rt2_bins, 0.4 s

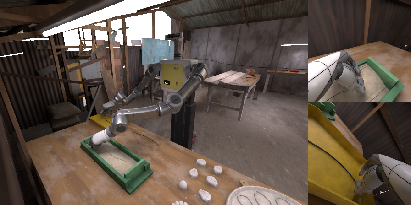R 555 -437 845, 21 -29 -93, 96 -12 25, 7, tips 17 34 122, 18 68 124, 7 46 78, -11 43 71. L 823 -55 870, -15 -55 -82, -97 26 0, 8, tips 17 -34 123, 18 -68 124, 7 -47 80, -11 -44 71. Base. Camera 1134 666 1382, -71 -62 -33, -65 76 0

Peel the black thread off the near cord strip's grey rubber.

0 112 137 177 131 130 132 241 128 128 128 128 126 128 128 129 128 128 128 128 109 130 173 127 128 130 242 128 127 127 128 130 127 128 128 128 128 128 128 128 128 128
